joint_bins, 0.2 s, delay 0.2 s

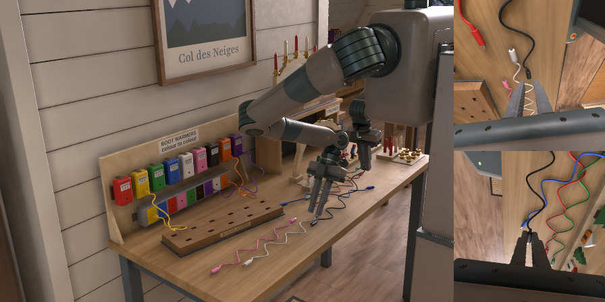R joints 70 48 -122 130 -133 82 0, 353 -313 100, 2 -26 -97, 100 8 0, 11. L joints 61 3 -118 104 -113 98 28, 319 59 54, -4 50 -87, -100 -8 0, 21. Torso joints 905. Base. Camera -570 1235 784, 71 -63 -32, -67 -74 -5

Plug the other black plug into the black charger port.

128 128 128 128 128 128 128 1 124 127 125 121 124 124 125 42 128 128 128 128
